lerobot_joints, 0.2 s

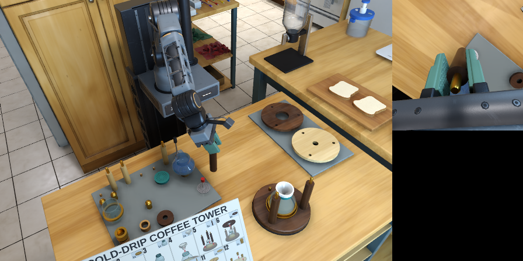R joints 17 32 89 29 52 97, 592 -92 1087, 27 31 -91, 75 -66 0, 25. Torso joints 592. Base. Camera 1201 -455 1837, -65 32 -69, 50 86 -7
{"j1.pos": 17.5, "j2.pos": 32.3, "j3.pos": 89.0, "j4.pos": 28.9, "j5.pos": 52.2, "j6.pos": 97.2, "grip.pos": 26, "t1.pos": 591.8, "forward.pos": 0.0, "left.pos": 0.0, "turn_left.pos": 0.0}

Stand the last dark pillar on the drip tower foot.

{"j1.pos": 11.9, "j2.pos": 37.8, "j3.pos": 82.2, "j4.pos": 27.9, "j5.pos": 50.8, "j6.pos": 103.8, "grip.pos": 1, "t1.pos": 591.8, "forward.pos": 0.0, "left.pos": 0.0, "turn_left.pos": 0.0}
